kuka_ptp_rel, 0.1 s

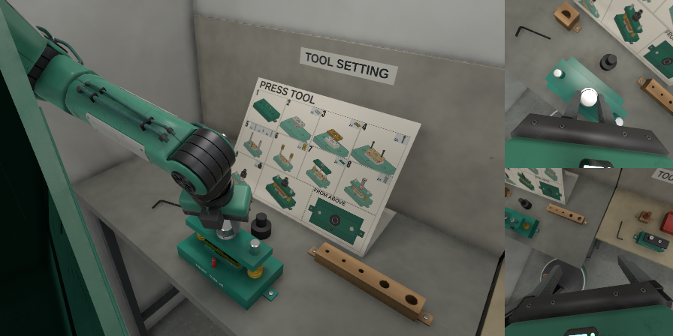R joints 25 36 -31 135 -130 101 11, 453 -154 299, 29 31 -91, 73 -69 0, 110. L joints 23 61 -69 132 21 -89 -65, 366 310 117, 28 25 -93, 70 -72 2, 31. Torso joints 864. Base. Camera 150 -91 555, 47 68 -56, 82 -57 0

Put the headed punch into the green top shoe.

L: PTP_REL {A1 0.15, A2 0.07, A3 0.06, A4 0.16, A5 0.21, A6 -0.23, A7 -0.15}
L: GRIP(40.9)
